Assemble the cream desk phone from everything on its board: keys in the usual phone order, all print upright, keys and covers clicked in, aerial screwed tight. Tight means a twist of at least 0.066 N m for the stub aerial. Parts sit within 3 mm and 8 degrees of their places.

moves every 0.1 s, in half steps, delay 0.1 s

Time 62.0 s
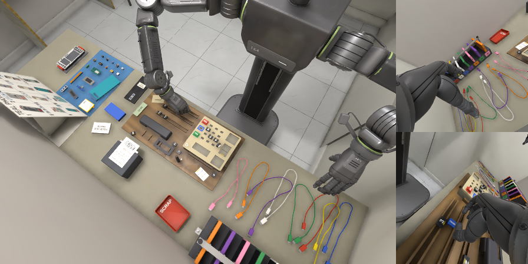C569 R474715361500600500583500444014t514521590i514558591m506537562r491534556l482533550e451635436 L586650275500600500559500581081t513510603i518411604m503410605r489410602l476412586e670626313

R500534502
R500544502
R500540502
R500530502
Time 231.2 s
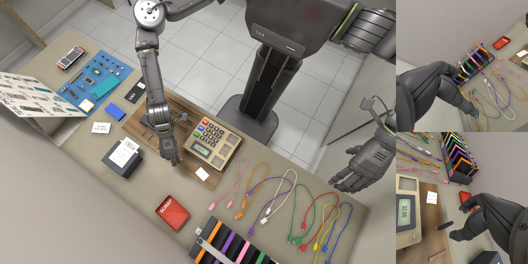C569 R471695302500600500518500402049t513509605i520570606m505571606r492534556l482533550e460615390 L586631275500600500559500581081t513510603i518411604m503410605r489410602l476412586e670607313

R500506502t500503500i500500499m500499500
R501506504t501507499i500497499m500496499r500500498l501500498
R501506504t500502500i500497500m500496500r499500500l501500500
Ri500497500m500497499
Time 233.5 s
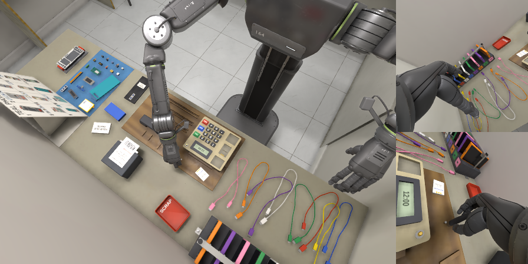C569 R471712302500600500517500401023t513522605i520558605m505557606r492534555l482533550e463628387 L586631275500600500559500581081t513510603i518411604m503410605r489410602l476412586e670607313

Rt500505500i500495500m500494500
Rt500505500i500495500m500494500
Rt500505500i500495500
Rt500502499i500499500m500498499
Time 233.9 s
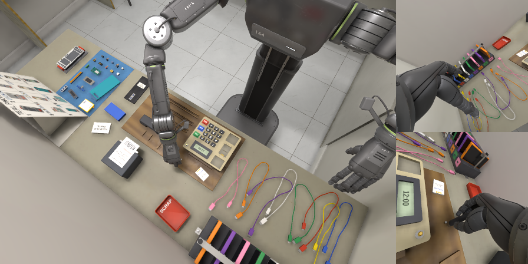C569 R471713302500600500517500401010t513528605i520551605m505549606r492534555l482533550e464628387 L586631275500600500559500581081t513510603i518411604m503410605r489410602l476412586e670607313

R501498504t500505498i499499499m500497498r500500499l500500499
Rt500506498r500500497l501500498
Re503494493
R501494504t500506498i500498499m500496498l501500498
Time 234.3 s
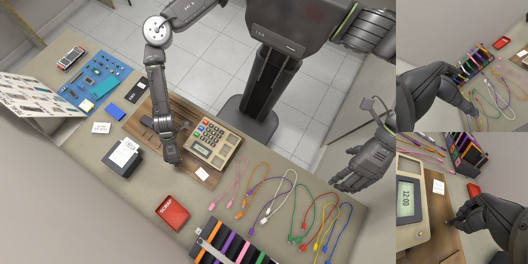C569 R471713302500600500517500401009t513529604i519551605m505549605r492534554l482533549e464628387 L586631275500600500559500581081t513510603i518411604m503410605r489410602l476412586e670607313

R500488502r500500498l500500498
R502476502r500500498l500500498
R501466504500496500500
R502458508500482500500
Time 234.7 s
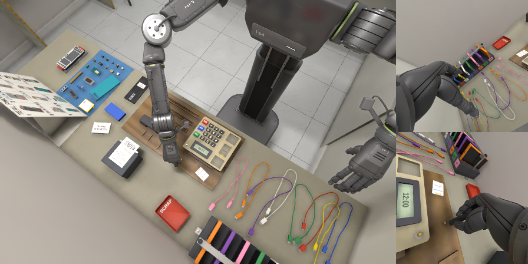C569 R471710302500600500517500401008t513529604i520551604m506549605r492534551l482533546e463626387 L586631275500600500559500581081t513510603i518411604m503410605r489410602l476412586e670607313

R504454511500462500500i500498500r500501499l500501499
R513450524500438500500
R520448537500418500500l500501499
R528454556500402498500t500507498r499501499l500501499
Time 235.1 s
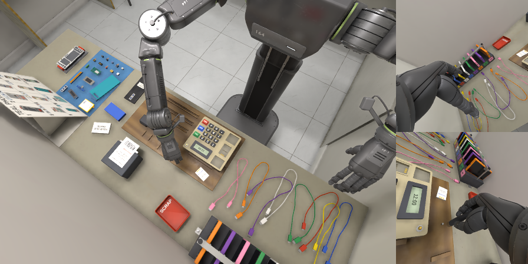C569 R472703304499600501539501408008t513529604i520550605m506549605r492534550l482534545e461626390 L586631275500600500559500581081t513510603i518411604m503410605r489410602l476412586e670607313

R534466567500396498500t500508498i499497499m499495498r499501498e497518513
R536478566500400498500l500501498e501510504
R533490561500412498500r500501498e505508495
R526504546502434498500e509510486
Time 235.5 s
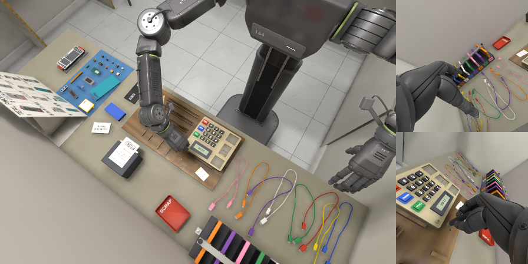C569 R478698313499600500582501443008t513529604i520550605m505549605r491535548l482535544e460629394 L586631275500600500559500581081t513510603i518411604m503410605r489410602l476412586e670607313

R517512531502456498500
hold
R504506507500490500500t499505499i500498500m500497499
Rr500500501l500500501
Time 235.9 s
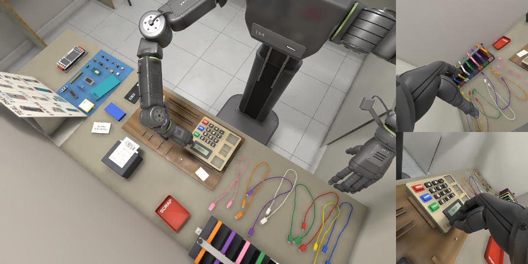C569 R480699318500600500594500465008t513529604i520550605m505548605r492536547l482535543e461630393 L586631275500600500559500581081t513510603i518411604m503410605r489410602l476412586e670607313

R501500504l500499501
Rt500506498
hold
hold
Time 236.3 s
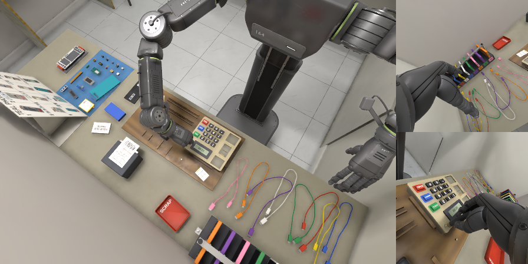C569 R481699318500600500594500466008t512529605i520550605m505549606r492536548l482534544e461631393 L586631275500600500559500581081t513510603i518411604m503410605r489410602l476412586e670607313

hold
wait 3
R498508502
R496514503t500506498i499498499m500496498
R496518503
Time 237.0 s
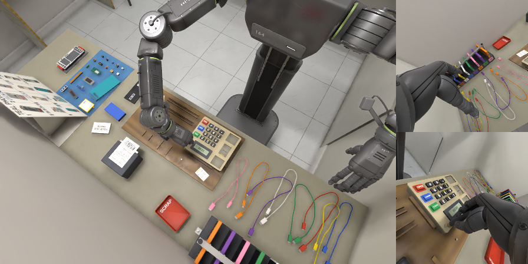C569 R481700318500600500594500466008t513529604i520550605m505549606r492536548l482534544e461631393 L586631275500600500559500581081t513510603i518411604m503410605r489410602l476412586e670607313

R498516502
hold
R500506502500504500500
R501506504500528500500t500508498i500497499
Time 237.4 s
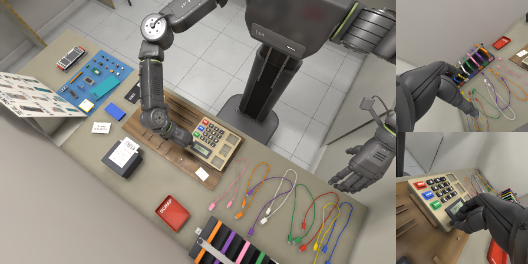C569 R480702318500600500594500466008t512529604i519550605m505548605r492536548l482534544e462632392 L586631275500600500559500581081t513510603i518411604m503410605r489410602l476412586e670607313

R499506504500556500500t500509498m500496499r500500499l501501499
R499504504500590500500t501510497i500497499m500495498e468478554
R499504506500610500500l500501499
R501504506500608498500e473432528
